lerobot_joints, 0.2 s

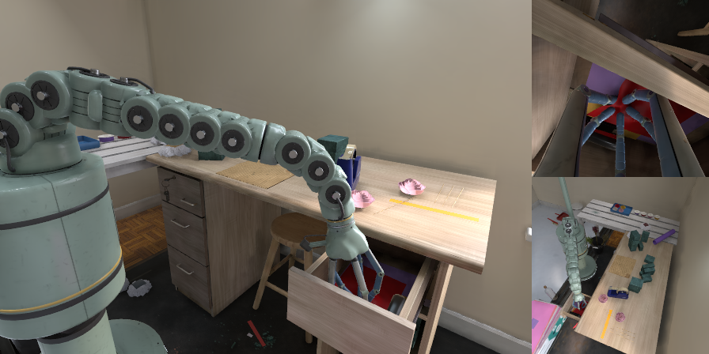R joints 57 34 0 0 -4 20 -28, 415 -618 14, 11 -27 -96, 88 -42 22, 22, tips 0 -18 190, 16 -5 190, 10 14 190, -10 14 190, -16 -5 190. Torso joints 25. Camera -151 -786 523, 74 58 -34, 62 -78 0
{"j1.pos": 56.7, "j2.pos": 34.4, "j3.pos": -0.2, "j4.pos": -0.2, "j5.pos": -3.9, "j6.pos": 20.4, "j7.pos": -28.1, "grip.pos": 12, "thumb_x.pos": 0.0, "thumb_y.pos": -18.2, "thumb_z.pos": 189.9, "index_x.pos": 15.5, "index_y.pos": -5.0, "index_z.pos": 189.8, "middle_x.pos": 9.9, "middle_y.pos": 13.7, "middle_z.pos": 189.5, "ring_x.pos": -10.0, "ring_y.pos": 13.8, "ring_z.pos": 189.7, "little_x.pos": -15.7, "little_y.pos": -5.1, "little_z.pos": 189.6, "t1.pos": 24.8}

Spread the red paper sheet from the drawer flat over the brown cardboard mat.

{"j1.pos": 56.7, "j2.pos": 34.5, "j3.pos": -0.2, "j4.pos": -0.4, "j5.pos": -3.9, "j6.pos": 20.5, "j7.pos": -28.1, "grip.pos": 20, "thumb_x.pos": 0.0, "thumb_y.pos": -25.8, "thumb_z.pos": 191.4, "index_x.pos": 24.0, "index_y.pos": -7.6, "index_z.pos": 191.3, "middle_x.pos": 15.0, "middle_y.pos": 20.7, "middle_z.pos": 191.0, "ring_x.pos": -15.1, "ring_y.pos": 20.9, "ring_z.pos": 191.2, "little_x.pos": -24.3, "little_y.pos": -7.6, "little_z.pos": 191.1, "t1.pos": 24.8}
